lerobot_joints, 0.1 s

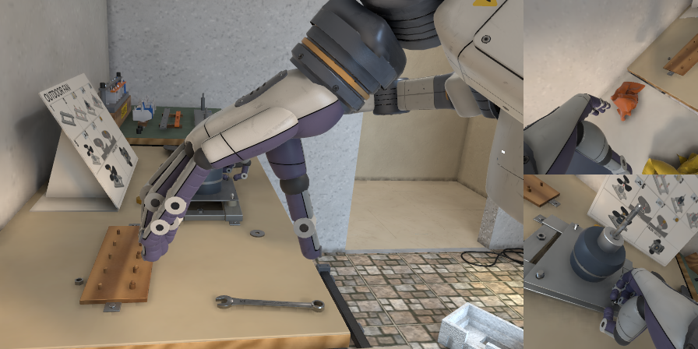R joints 54 70 -61 84 68 -52 20, 592 -477 32, -6 1 -100, 100 -6 -6, 6, tips 18 31 107, 19 60 106, 6 43 74, -10 40 66, -22 39 59. L joints 72 64 -47 112 68 -89 38, 544 318 256, 0 0 -100, -100 4 0, 96, tips 15 12 123, 21 -106 124, 4 -106 125, -13 -107 122, -28 -104 102. Torso joints 662. Base. Camera 535 638 414, -2 -95 -31, -100 0 6
{"right_j1.pos": 54.1, "right_j2.pos": 69.8, "right_j3.pos": -61.3, "right_j4.pos": 84.4, "right_j5.pos": 68.1, "right_j6.pos": -51.5, "right_j7.pos": 20.1, "right_grip.pos": 6, "right_thumb_x.pos": 18.1, "right_thumb_y.pos": 31.1, "right_thumb_z.pos": 106.5, "right_index_x.pos": 18.9, "right_index_y.pos": 60.2, "right_index_z.pos": 105.7, "right_middle_x.pos": 6.3, "right_middle_y.pos": 43.4, "right_middle_z.pos": 73.9, "right_ring_x.pos": -9.8, "right_ring_y.pos": 40.2, "right_ring_z.pos": 65.6, "right_little_x.pos": -21.6, "right_little_y.pos": 39.5, "right_little_z.pos": 59.1, "left_j1.pos": 72.0, "left_j2.pos": 64.0, "left_j3.pos": -47.3, "left_j4.pos": 112.2, "left_j5.pos": 68.2, "left_j6.pos": -88.7, "left_j7.pos": 37.5, "left_grip.pos": 100, "left_thumb_x.pos": 15.1, "left_thumb_y.pos": 12.0, "left_thumb_z.pos": 123.1, "left_index_x.pos": 21.1, "left_index_y.pos": -105.7, "left_index_z.pos": 124.2, "left_middle_x.pos": 4.0, "left_middle_y.pos": -106.2, "left_middle_z.pos": 125.3, "left_ring_x.pos": -12.5, "left_ring_y.pos": -106.9, "left_ring_z.pos": 121.5, "left_little_x.pos": -28.1, "left_little_y.pos": -104.4, "left_little_z.pos": 102.2, "t1.pos": 661.7, "forward.pos": 0.0, "left.pos": 0.0, "turn_left.pos": 0.0}

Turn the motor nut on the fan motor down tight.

{"right_j1.pos": 52.6, "right_j2.pos": 72.2, "right_j3.pos": -61.7, "right_j4.pos": 84.4, "right_j5.pos": 68.3, "right_j6.pos": -46.8, "right_j7.pos": 20.0, "right_grip.pos": 8, "right_thumb_x.pos": 18.0, "right_thumb_y.pos": 31.1, "right_thumb_z.pos": 106.5, "right_index_x.pos": 16.9, "right_index_y.pos": 65.2, "right_index_z.pos": 109.7, "right_middle_x.pos": 6.3, "right_middle_y.pos": 43.5, "right_middle_z.pos": 73.6, "right_ring_x.pos": -9.8, "right_ring_y.pos": 40.1, "right_ring_z.pos": 65.6, "right_little_x.pos": -21.4, "right_little_y.pos": 39.5, "right_little_z.pos": 58.5, "left_j1.pos": 72.4, "left_j2.pos": 63.4, "left_j3.pos": -47.5, "left_j4.pos": 112.5, "left_j5.pos": 67.8, "left_j6.pos": -89.4, "left_j7.pos": 38.1, "left_grip.pos": 100, "left_thumb_x.pos": 15.1, "left_thumb_y.pos": 12.0, "left_thumb_z.pos": 123.1, "left_index_x.pos": 21.1, "left_index_y.pos": -105.7, "left_index_z.pos": 124.2, "left_middle_x.pos": 4.0, "left_middle_y.pos": -106.2, "left_middle_z.pos": 125.3, "left_ring_x.pos": -12.5, "left_ring_y.pos": -106.9, "left_ring_z.pos": 121.5, "left_little_x.pos": -28.1, "left_little_y.pos": -104.4, "left_little_z.pos": 102.2, "t1.pos": 662.0, "forward.pos": 0.0, "left.pos": 0.0, "turn_left.pos": 0.0}
